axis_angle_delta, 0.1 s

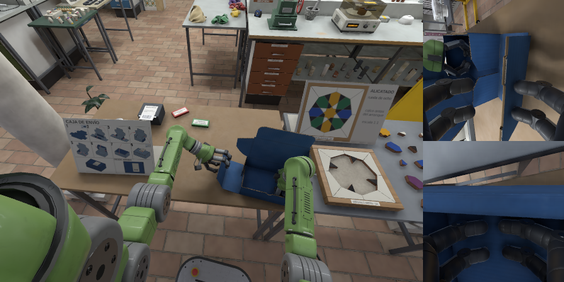R 526 -208 7, 21 -3 -98, -98 3 -21, 11, tips 18 -13 131, 18 13 131, -18 18 133, -18 -13 130. L 527 51 80, -3 -82 -57, 3 57 -82, 44, tips 18 30 131, 18 -30 131, -18 -30 131, -18 30 130. Base. Camera 106 18 795, 60 14 -79, 22 -97 0

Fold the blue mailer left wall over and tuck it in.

right position: 0.0 0.0 -1.1; rotation: -0.55 -0.02 -0.83 0.3; thumb: 0.0 0.0 0.0; index: 0.0 0.0 0.0; middle: 0.0 0.0 0.1; ring: 0.0 0.0 0.0
left position: 0.0 -0.3 1.5; rotation: 1.00 -0.06 0.00 1.6; gripper: 4.4; thumb: 0.1 -0.1 0.0; index: 0.0 0.0 0.0; middle: 0.0 0.0 0.0; ring: 0.0 0.0 0.1
base: 0.0 0.0 0.0
